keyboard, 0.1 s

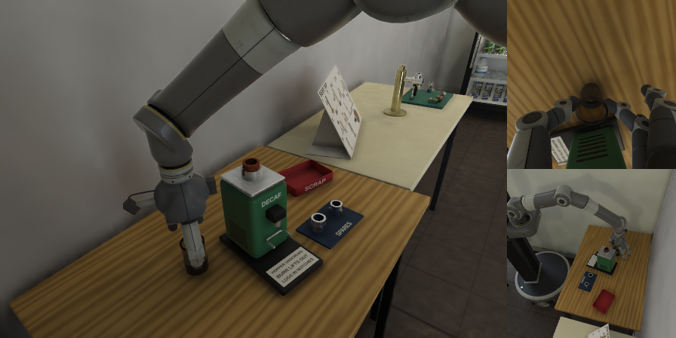R -154 478 501, 0 100 0, -34 0 94, 42, tips 0 -34 176, 30 94 177, 0 32 177, -30 95 176. Camera 544, -3 51 86, 100 6 0

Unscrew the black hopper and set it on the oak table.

> f2 x14
